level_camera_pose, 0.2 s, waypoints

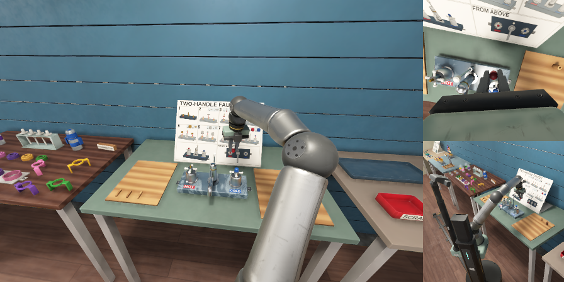R 103 419 673, -3 98 17, 99 0 15, 17. Base. Camera 595, 0 49 87, 100 0 0
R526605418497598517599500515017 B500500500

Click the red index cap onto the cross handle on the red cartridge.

R504596413497598517599501515000
